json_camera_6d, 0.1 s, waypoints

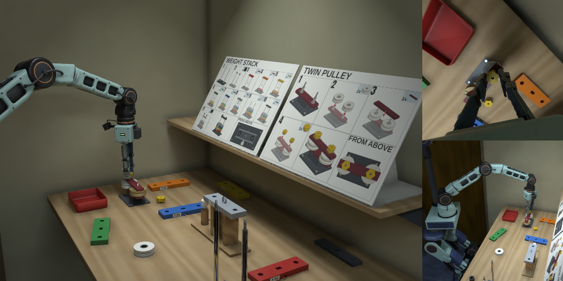R -304 115 1705, 1 97 25, 11 -25 96, 29. Camera 628, 0 -97 -25
{"arm": {"position": [-0.304, 0.115, 1.705], "rotation": [-0.994, -0.021, 0.109, 0.111, -0.247, 0.963], "gripper": 0.029}}

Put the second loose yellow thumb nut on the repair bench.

{"arm": {"position": [-0.306, 0.115, 1.705], "rotation": [-0.926, 0.092, -0.366, -0.378, -0.230, 0.897], "gripper": 0.015}}
